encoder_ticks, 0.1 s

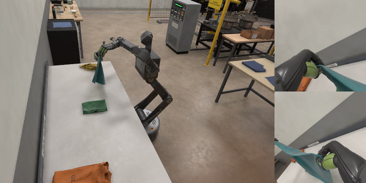R joints 84 77 -84 108 153 -24 14, 495 -192 1108, -1 97 -24, 100 2 3, 0, tips 15 44 122, 22 58 125, 4 58 124, -13 54 122, -28 56 109. L joints 142 29 -105 103 65 -88 91, 534 132 1293, 55 13 -82, -76 -32 -56, 0, tips 15 -42 123, 21 -58 125, 4 -57 125, -12 -52 122, -27 -54 109. Torso joints 386. Base. Camera 802 1637 2001, -32 -75 -58, -94 34 8
3006,2920,1088,3282,3786,1779,2209,0,15,44,122,22,58,125,4,58,124,-13,54,122,-28,56,109,3660,2377,856,3218,2782,1042,3085,0,15,-42,123,21,-58,125,4,-57,125,-12,-52,122,-27,-54,109,386,0,0,2048

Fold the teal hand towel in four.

3081,2906,1071,3246,3680,1695,2256,0,18,59,116,21,48,121,4,53,122,-13,54,122,-28,56,109,3649,2411,856,3260,2764,1072,3075,0,17,-60,115,20,-45,121,4,-51,122,-12,-52,122,-27,-54,109,386,0,0,2048
